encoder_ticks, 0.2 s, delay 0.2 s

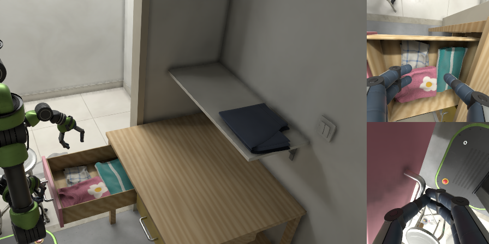R joints -96 -25 108 121 69 85, 184 48 666, 29 14 -95, -85 -42 -32, 0, tips 0 -4 144, 12 4 146, -12 4 146. L joints 5 -28 137 14 -56 170, 399 211 822, 25 -10 -96, 96 -6 26, 57, tips 0 38 146, 12 -37 147, -12 -37 147. Torso joints 547. Base. Camera 53 -1356 2104, 43 69 -58, 88 -46 10
957,1760,3280,3421,2833,3020,0,0,-4,144,12,4,146,-12,4,146,2108,1735,3610,2202,1409,3986,57,0,38,146,12,-37,147,-12,-37,147,547,0,0,2048

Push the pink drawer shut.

980,1762,3257,3363,2817,3055,0,0,3,141,12,-2,143,-12,-2,143,2108,1735,3610,2201,1408,3986,57,0,38,146,12,-37,147,-12,-37,147,547,0,0,2048
